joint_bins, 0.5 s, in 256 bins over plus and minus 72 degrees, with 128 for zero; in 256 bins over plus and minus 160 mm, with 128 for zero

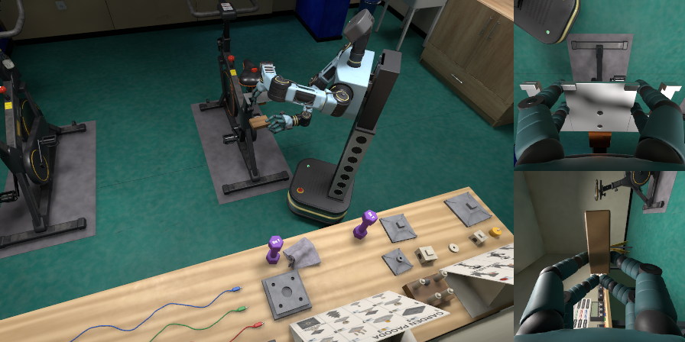R joints 32 3 -93 93 -60 -55 -88, 393 216 63, 79 61 1, 2 -1 -100, 19, tips 18 -17 131, 19 18 131, -19 6 127, -19 -6 127. L joints 102 19 -110 90 -79 69 104, 490 28 78, 5 -7 -100, 80 60 0, 90, tips 20 54 131, 19 -52 132, -19 -52 132, -19 55 132. Torso joints 640. Base. Camera 85 1414 1206, 18 -60 -78, -94 -34 4

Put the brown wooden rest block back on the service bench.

128 128 128 128 128 128 128 9 128 128 128 128 128 128 128 128 128 128 128 128 127 128 127 128 128 127 128 172 128 129 128 128 128 128 128 128 128 128 128 128 128 128 128 128
